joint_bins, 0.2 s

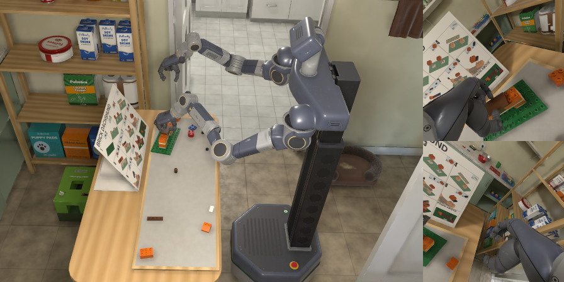R joints 42 74 -49 81 42 -94 29, 609 -304 1090, 0 0 -100, 98 -20 0, 42, tips 15 18 124, 24 75 125, 6 75 125, -10 41 66, -21 39 60. L joints -9 65 -58 56 25 -73 45, 616 -102 932, 0 0 -100, -98 20 0, 16, tips 17 -25 107, 17 -67 108, 6 -44 64, -10 -42 57, -22 -41 52. Torso joints 592. Base. Camera 439 1408 2253, -2 -74 -67, -100 -1 4

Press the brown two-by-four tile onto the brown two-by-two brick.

128 128 128 128 128 128 128 112 128 128 128 128 128 128 128 128 128 128 128 128 128 128 128 130 126 129 131 126 129 132 1 128 128 128 128 128 128 128 128 128 128 128 128 128 128 128 128 128 128 128
